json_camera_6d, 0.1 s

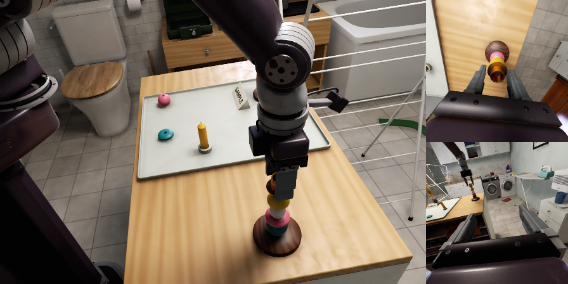R -530 281 350, 100 -3 -2, 1 64 -77, 94. L 111 64 523, 10 75 65, 14 64 -76, 47. Base. Camera 565, -10 -75 -65
{"right": {"position": [-0.530, 0.281, 0.350], "rotation": [-0.034, -0.768, -0.639, 0.006, 0.640, -0.769], "gripper": 0.094}, "left": {"position": [0.111, 0.064, 0.523], "rotation": [0.986, -0.166, 0.037, 0.135, 0.637, -0.759], "gripper": 0.047}, "base": [0.000, 0.000, 0.000]}

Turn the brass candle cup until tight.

{"right": {"position": [-0.530, 0.281, 0.350], "rotation": [-0.035, -0.769, -0.639, 0.006, 0.639, -0.769], "gripper": 0.094}, "left": {"position": [0.111, 0.064, 0.523], "rotation": [0.817, -0.437, 0.377, 0.568, 0.492, -0.660], "gripper": 0.047}, "base": [0.000, 0.000, 0.000]}
